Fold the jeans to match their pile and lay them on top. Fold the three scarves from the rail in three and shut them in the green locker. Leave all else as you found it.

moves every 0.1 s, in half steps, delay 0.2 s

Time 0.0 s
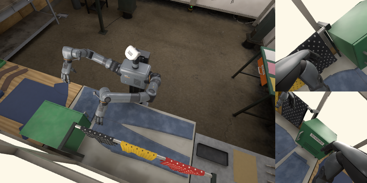C559 R367744426500600501471500404096t517487622i529606624m506607625r482607621e385759512 L440756344500600499529501596096t517513622i529394623m506393625r482393621e533732380

hold
B497500500
B489500500
B478500500
B467500500
B457500500
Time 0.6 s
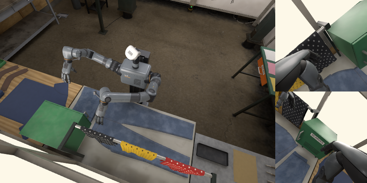C559 R367744427500600501471501404096t517487622i529606623m506607625r482607621e385759514 L440757346500600500529500596096t517513622i529394623m506393625r482393621e533732382

B449500500
B443500501
B439500501
B436500501
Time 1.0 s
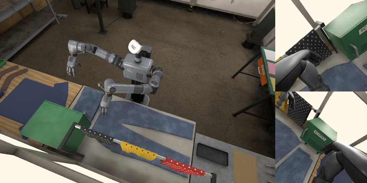C559 R373744448500600501471501404096t517487622i529606623m506607625r482607621e391759531 L446756366500600499529501596096t517513622i529394623m506393625r482393621e538732399

B435500501
B436500501
B439500501
B444500501
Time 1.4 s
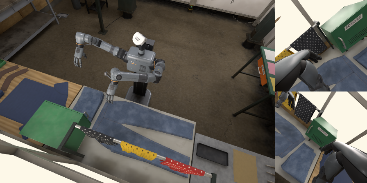C559 R382744475500600501472500404096t517487622i529606623m506607625r482607621e399759558 L455756393500600499529501596096t517513622i529394623m506393625r482393621e547732426

L499502496 B451500500
B459500500
B469500500
B479500500
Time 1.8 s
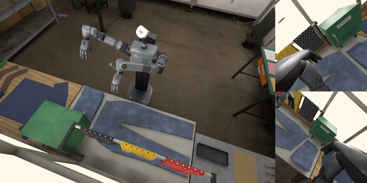C559 R389744498500600500472500404096t517487622i529606623m506607625r482607621e406759581 L463755416500600499529501596096t517513622i529394623m506393625r482393621e554732450

B490500500
hold
hold
B500500500
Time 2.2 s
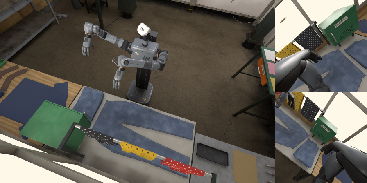C559 R391744505500600500472500404096t517487622i529606623m506607625r482607621e409759591 L465755424500600499529501596096t517513622i529394623m506393625r482393621e557732459

L499500504501500503500
L493502515504500508500
L484506518510500516500
L475510519515500524500e511512491
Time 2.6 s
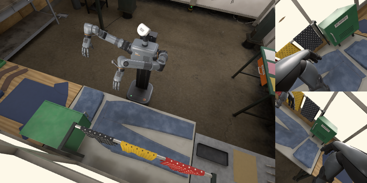C559 R391744504500600501472501404096t517487622i529606623m506607625r482607621e409759591 L464756423498600500529500596096t517513622i529394623m506393625r482393621e557732459

L467512523522498530500e514514490
L462510532528496537500e517522487
L460504544534494543500e520528483
L459494554543492550500e525532483
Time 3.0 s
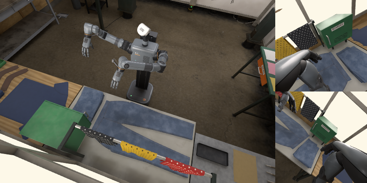C559 R391744504500600501472501404096t517487622i529606623m506607625r482607621e409759591 L457758429479597513529493595096t517513622i529394623m506393625r482393621e559735457

L460484556551488555500e529536482
L465472556563484557500e532542481
L472456554574482558500e535544482
L482440549584480559500e541550484
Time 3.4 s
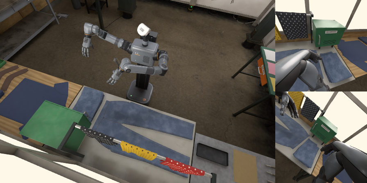C559 R391744505500600501472500404096t517487622i529606623m506607625r482607621e409759591 L447755442443572540528471591096t517513622i529394623m506393625r482393621e565742454

L496426539596478559500e540552486
L511416523608476557500e548558488
L529408501617476555500e551558492
L546412475626478552500e552558496
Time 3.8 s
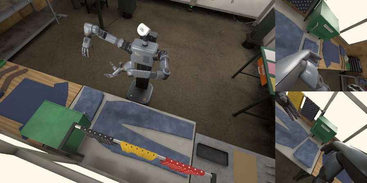C559 R391744504500600501472500404096t517487622i529606623m506607625r482607621e409759591 L443739452417505555538432563096t517513622i529394623m506393625r482393621e573752450

L561422450635480551500e553560499
L574440428642482549500
L587462409646486548500
L599490392652488550500
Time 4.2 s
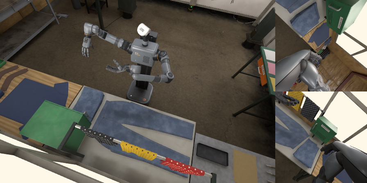C559 R391744504500600501472500404096t517487622i529606623m506607625r482607621e409759591 L454718444423436508563423493096t517513622i529394623m506393625r482393621e584763449

L612522379658488552500
L624554372659486554500
L634580376652482556500
L638600388642478555500e560566541
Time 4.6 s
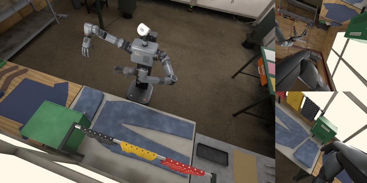C559 R391744504500600501472500404096t517487622i529606623m506607625r482607621e409759591 L477719416450453427584495446096t517513622i529394623m506393625r482393621e597776453

L641610403629474551500e556564546
L643612425612472543500e555554550
L642612446599470539500e556546554
L640610466592470533500e556540559
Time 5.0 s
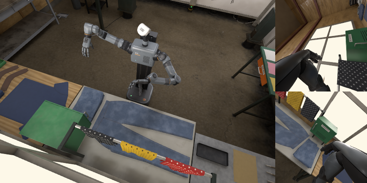C559 R391744504500600501472500404096t517487622i529606623m506607625r482607621e409759591 L508744393469529410575566495096t517513622i529394623m506393625r482393621e611789461

L635604488584474528500e552530559
L630600507575474521500e553520562
L622594521566474511500e552510559
L613584533558476502500e549500556
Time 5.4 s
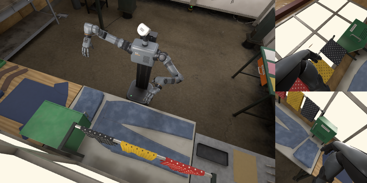C559 R391744504500600501472500404096t517487622i529606623m506607625r482607621e409759591 L538769388471574440553565554096t517513622i529394623m506393625r482393621e623798474

L605574539550478495500e546490553
L596560542544480489500e544482550
L589552544539482485500e537476542
L578542545531486483500e534474538
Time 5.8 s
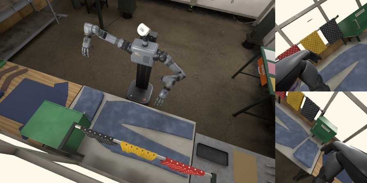C559 R391744504500600501472500404096t517487622i529606623m506607625r482607621e409759591 L562788396478593470540536584096t517513622i529394623m506393625r482393621e634799487

L568532542525488481500e527474532
L558524536523490482500e522474524
L547518530518492485500e518476521
L536514525515494488500e514480515
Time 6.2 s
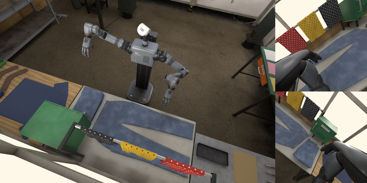C559 R391744504500600501472500404096t517487622i529606623m506607625r482607621e409759591 L579797406491599490533512594096t517513622i529394623m506393625r482393621e642794496

L523508518509496490500e508488509
L514504509506498494500e505490504
L505502504
L502500501
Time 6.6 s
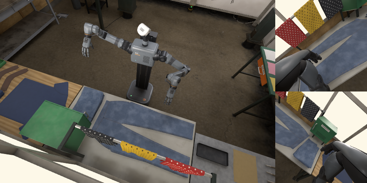C559 R391744504500600501472500404096t517487622i529606623m506607625r482607621e409759591 L586799412499600499529501596096t517513622i529394623m506393625r482393621e644790500

hold
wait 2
B500500504
B500500513
B500500526
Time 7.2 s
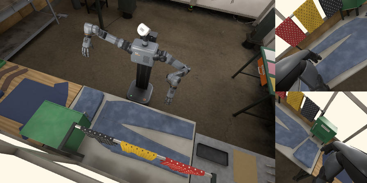C559 R391744504500600501472500404096t517487622i529606623m506607625r482607621e409759591 L587799412500600500529500596096t517513622i529394623m506393625r482393621e645790500

B500500538
R503498497 L504502499 B500500548
L504502501500498500500 B500500555
R503500499 L502500501 B500500562
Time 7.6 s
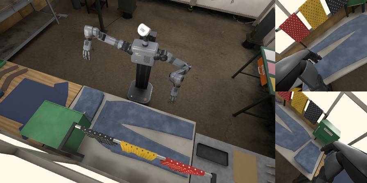C559 R396744493500600500480500402096t517487622i529606623m506607625r482607621e407759583 L599799417500600500521500598096t517513622i529394623m506393625r482393621e649790507

B500500568
R500500500 L502500501 B500500574
B500500577
R503498499 B500500578
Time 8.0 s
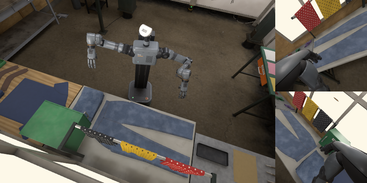C559 R412744467500600500500500400096t517487622i529606623m506607625r482607621e405759559 L625799433500600500501500600096t517513622i529394623m506393625r482393621e656790530

B500500578
L499498502 B500500576
B500500572
B500500567
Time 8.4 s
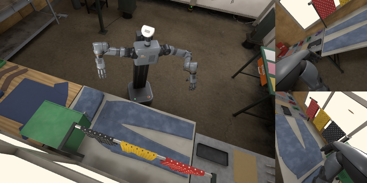C559 R434744444499600500520501402096t517487622i529606623m506607625r482607621e408759529 L650800455500600500480500598096t517513622i529394623m506393625r482393621e659790560

R499500502 B500500560
B500500552
R497500501 L498500499 B500500543
B500500532
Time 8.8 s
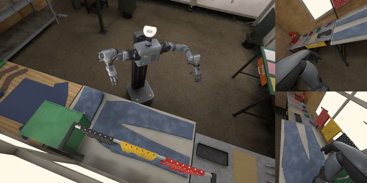C559 R463744425499600500542501409096t517487622i529606623m506607625r482607621e417759504 L670799485500600500458500591096t517513622i529394623m506393625r482393621e656790587

L499500497 B500500521
B500500510
R496500501 L499498497 B502500503
B509500499
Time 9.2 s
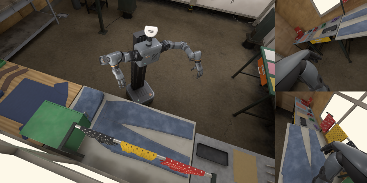C559 R475744419499600500550501413096t517487622i529606623m506607625r482607621e424759492 L676800497500600500450500587096t517513622i529394623m506393625r482393621e653790600

B518500499
L502504494 B528500500
B536500500
B544500500
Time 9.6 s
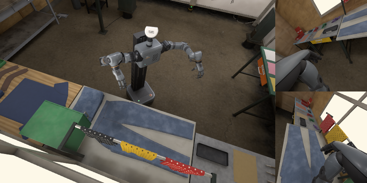C559 R476743416500600500550500413096t517487622i529606623m506607625r482607621e426759488 L678799493500600500450500587096t517513622i529394623m506393625r482393621e655789597

B550500500
R501502498 B556500500
B561500500
B564500500
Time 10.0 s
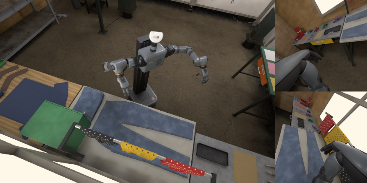C559 R487744397499600500550500413096t517487622i529606623m506607625r482607621e435759472 L689799475500600500450500587096t517513622i529394623m506393625r482393621e664790580

B566500500
B568500500
B568500500
B567500500
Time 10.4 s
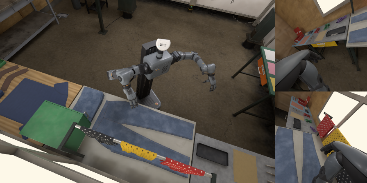C559 R501744372499600500550500413096t517487622i529606623m506607625r482607621e449759448 L703800450500600500450500587096t517513622i529394623m506393625r482393621e678789556

B564500500
B561500500
B556500500
B550500500
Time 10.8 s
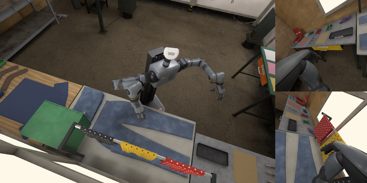C559 R514744349499600500550501413096t517487622i529606623m506607625r482607621e464759422 L716800427500600501450499587096t517513622i529394623m506393625r482393621e692789530

B542500500
B535500500
B527500500
B518500500
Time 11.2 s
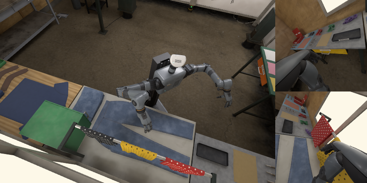C559 R527744328499600500550501413096t517487622i529606623m506607625r482607621e475759402 L728800405500600501450499587096t517513622i529394623m506393625r482393621e704789510

B509500500
B502500497
B500500489
B500500477
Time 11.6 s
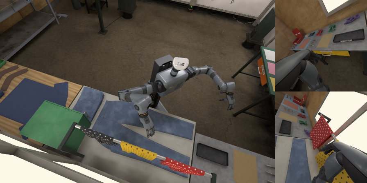C559 R530744322499600500550501413096t517487622i529606623m506607625r482607621e479759395 L732800399500600501450499587096t517513622i529394623m506393625r482393621e708789503

R498500499 L499500497500502500500 B500500465
B500500454
B500500446
R495500503 L498498499 B500500439
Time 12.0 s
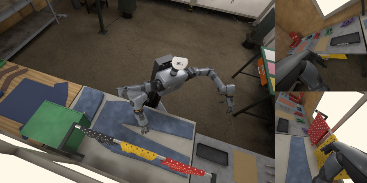C559 R521744326499600500545500411096t517487622i529606623m506607625r482607621e475759401 L727800392500600500456500590096t517513622i529394623m506393625r482393621e710790496

B500500433
B500500427
B500500423
L498500499 B500500422
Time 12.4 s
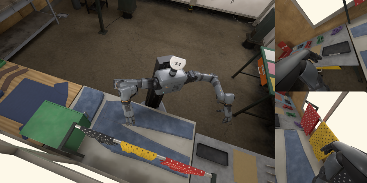C559 R494744343499600500525500403096t517487622i529606623m506607625r482607621e466759423 L709799363500600500476500597096t517513622i529394623m506393625r482393621e714789472

B500500422
B500500424
B500500427
B500500432
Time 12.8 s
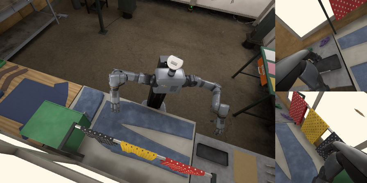C559 R468744368500600500502500400096t517487622i529606623m506607625r482607621e460759452 L682800337500600500500500600096t517513622i529394623m506393625r482393621e713789442

B500500438
B500500446
L502500501 B500500455
B500500465
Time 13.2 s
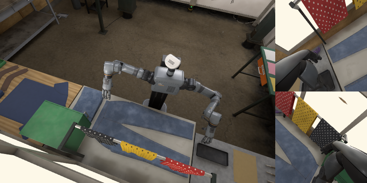C559 R453744391500600500483500401096t517487622i529606623m506607625r482607621e461759479 L658799322500600500518500598096t517513622i529394623m506393625r482393621e706789416

R503498499 B500500476
R503498497 L504500499 B500500487
R504500495
hold
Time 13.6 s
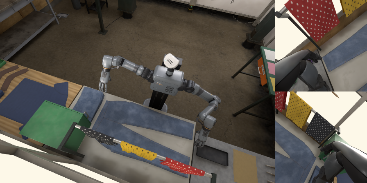C559 R446744408500600500472500404096t517487622i529606623m506607625r482607621e464759493 L641799315500600500529500596096t517513622i529394623m506393625r482393621e700789403

R500500500
L499500502
L499500502
hold
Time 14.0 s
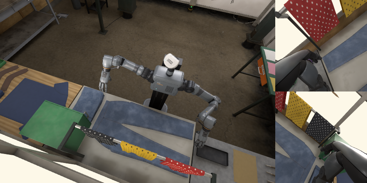C559 R446744408500600501472500404096t517487622i529606623m506607625r482607621e464759494 L641799314500600500530500596096t517513622i529394623m506393625r482393621e700789402

hold
hold
R500508500e500508500 L500508500e500508500
R500522500e500522500 L500522500e500522500
R500536500e500536500 L500536500e500536500
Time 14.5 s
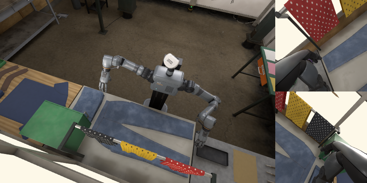C559 R446744408500600501472500404096t517487622i529606623m506607625r482607621e464759494 L641800315500600500529500596096t517513622i529394623m506393625r482393621e700790402

R500548500e501546503 L500548500e499544502
R500550500e501546504 L500550500e501546503
R500546500e501546503 L500548500e499544502
R500540500e500540500 L500540500e500540500
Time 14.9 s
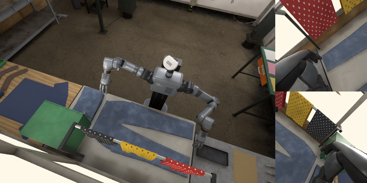C559 R446752408500600501472501404096t517487622i529606623m506607625r482607621e464767494 L641807315500600500529500596096t517513622i529394623m506393625r482393621e700797403

R500538500e500540500 L500538500e500538500
R500536500e500538500 L500536500e500538500
R500534500e501536498 L500534500e500536500
R500524500e497528495 L500522500e501530496
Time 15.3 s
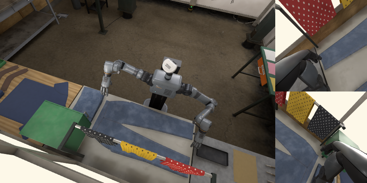C559 R446760408500600501472500404096t517487622i529606623m506607625r482607621e464776495 L641816315500600500530500596096t517513622i529394623m506393625r482393621e700806403

hold
hold
hold
hold
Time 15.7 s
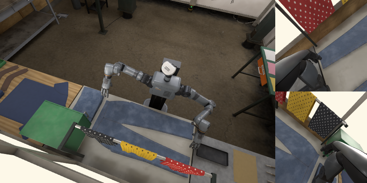C559 R446767408500600501472500404096t517487622i529606623m506607625r482607621e464782494 L641822315500600500530500596096t517513622i529394623m506393625r482393621e700812402

hold
L500502500
Re495510490
Re489522482
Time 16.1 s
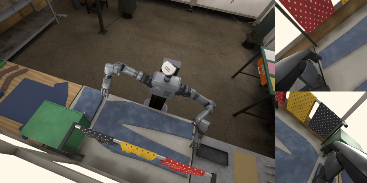C559 R446767408500600501472500404096t517487622i529606623m506607625r482607621e464782494 L641822315500600500529500596096t517513622i529394623m506393625r482393621e700812402

Re487522475
R501502498e489522477
Re489520475
Re490520478
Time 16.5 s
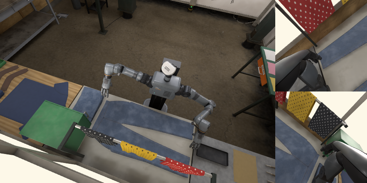C559 R446767408499600500471500404096t517487622i529606623m506607625r482607621e462785491 L641822315500600500530500596096t517513622i529394623m506393625r482393621e700812402

Re490518473
R501500498e490520473
R500512494t500505501i499495501m500494500r500495500e494520485 L499504497t500495501i499505501m500506500r501506500
R500530487500502500500t500511502i499489501m500489500r501489500e501520503 L497508491t500489502i499511501m500511500r501511500
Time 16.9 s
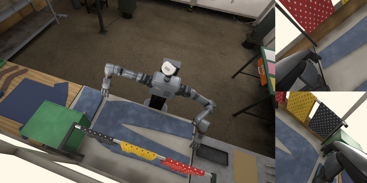C559 R446766408499600500471500404096t517487622i529606623m506607625r482607621e460790485 L641822315500600500529500596096t517513622i529394623m506393625r482393621e700812402

R497554478500506500500i499489501m500488500r501488500 L496514482i499511501m500512500r501512500
R497576465500508500500t500511501i499488500m500488500r501489500 L494520473t500488500i499512500m500512500r501512500
R493588458500508500500t500509500i499494500m500493500 L492526466t500491500i499506500m500507500r501506500
R492588455500508500500t500510501i500495501m500498500r500495500 L491526463t500490501i500505501m500502500r500505500
